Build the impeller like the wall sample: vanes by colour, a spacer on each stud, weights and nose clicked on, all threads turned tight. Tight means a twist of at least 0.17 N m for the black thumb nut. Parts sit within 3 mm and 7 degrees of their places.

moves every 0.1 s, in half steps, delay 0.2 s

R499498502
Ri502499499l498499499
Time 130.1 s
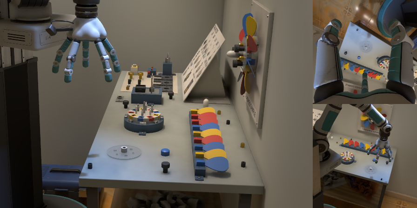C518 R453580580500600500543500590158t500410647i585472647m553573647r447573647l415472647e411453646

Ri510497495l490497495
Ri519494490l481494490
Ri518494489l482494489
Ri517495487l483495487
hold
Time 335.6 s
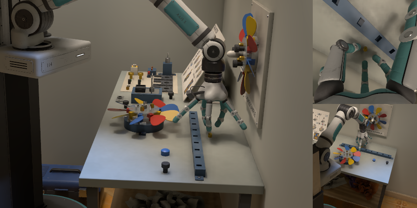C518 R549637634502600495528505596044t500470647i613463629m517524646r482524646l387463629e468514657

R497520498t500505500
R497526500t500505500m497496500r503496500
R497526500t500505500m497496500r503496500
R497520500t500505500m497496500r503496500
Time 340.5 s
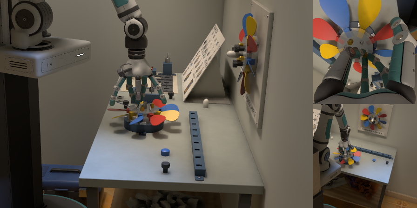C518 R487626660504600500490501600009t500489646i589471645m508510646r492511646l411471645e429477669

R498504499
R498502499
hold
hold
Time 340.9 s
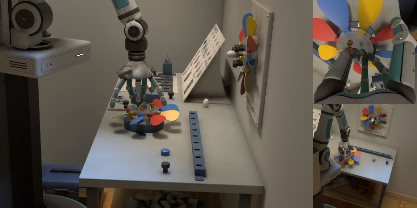C518 R487627660504600500490501600009t500489646i589471645m508510646r492511646l411471645e430478669

Rt500508496m495494496r505493496
R498500499t500503499m498498499r502498499
Rt500499500m500501500r500501500
hold
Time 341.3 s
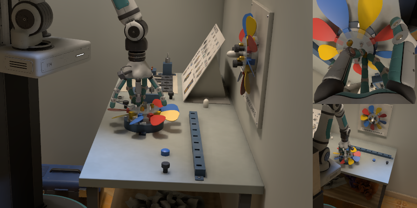C518 R487627660504600500490501600010t500488647i589471645m508511646r492511647l411471645e431478669

Rt500499499m500500499r500500499
R497494500m501500499r499500499
R497488500500500503500t500497500i502499499m502502500r498502500l498500499
R497482500501500506500t500498500
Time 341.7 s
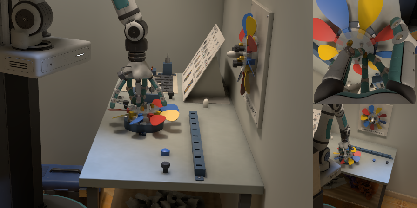C518 R487627660504600500490501600013t500486646i589471645m509512646r491512646l411471645e430478669

R500482500501500506500t500498500i505498497m501501500r499501500l495498497
R500484500501500506500i511496494l488496493
R498490499t500499500i513496492l484495490
R497494500i515496490l485495490
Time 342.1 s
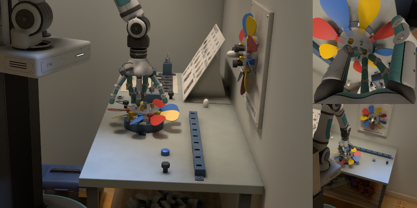C518 R487623660500600500490500600017t500484646i597468640m510513646r490514646l402468640e429477669

Ri512496491l489497492
Ri508497493l494498494
Rt500501501i505498496m499500501r501499501l496499497
Rt500504501m497497501r503497501
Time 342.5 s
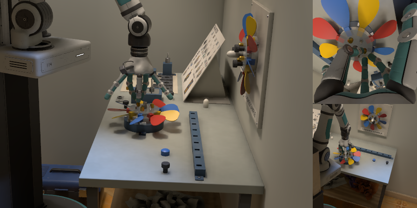C518 R487623660500600500490500600017t500484646i610464631m510513646r490514646l389464631e429477670

Rt500505500r503496500
Rt500506500m497495500r504495500
Rt500506499m496495499r504495499
Rt500505499m496495499r504495499
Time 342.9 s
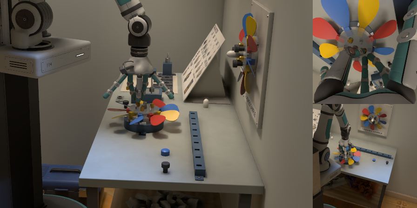C518 R487623660500600500490500600009t500489647i613463629m508510647r492510647l388464629e429477670

Rt500505500m495494502r505494502
Rt500501500
R498500499t500511494i498501501m491490491r509489491l502501502
R498506499t500526480i496502504m481476478r519475478l506502505
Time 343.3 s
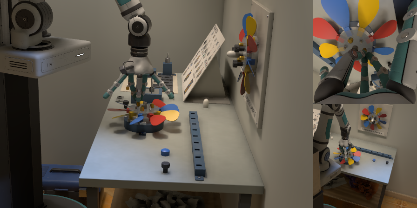C518 R487623660500600500490500600001t500494647i613463629m507507651r493507651l387464629e429477670

R498514499t500531475i494502505m478474473r522473473
R498520499t500523482i494502505m482479481r518479481l506502505
R496528499t500515488i494502505m486484486r514484486l506502505
R494532498t500509493i494502505m489490491r510489491l506502505
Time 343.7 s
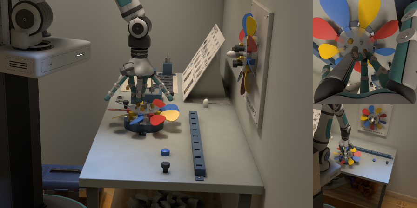C518 R487625660500600500490500600000t500498644i607465634m506505649r494505649l393466634e430478669

R496534499t500504497i494502504m491493494r508492494l506502504
Rt500501500i497501502m493496497r506495497l505501504
Ri501500499m493495497l501500500
Rt500502500l497499497
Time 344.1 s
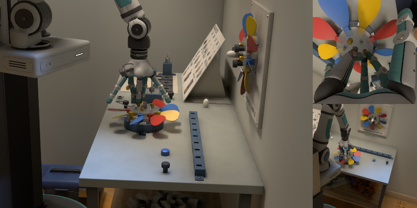C518 R487625660501600500490500600000t500498643i601467639m507506650r493506650l400467640e431478669

Ri504499497l493498494
R496530499t500502500i504498497m492493495r508492495l490497492
R496512499
R496494499i503499498
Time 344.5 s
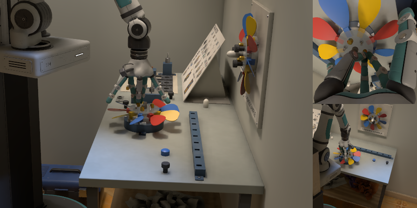C518 R487625660501600500490500600000t500498644i605466636m507506650r493507651l396466637e431478669

R497482498
R497474498i501500499
R497472498i502499498m492493495r507492495
R496474499t500505498m492492494r508491494
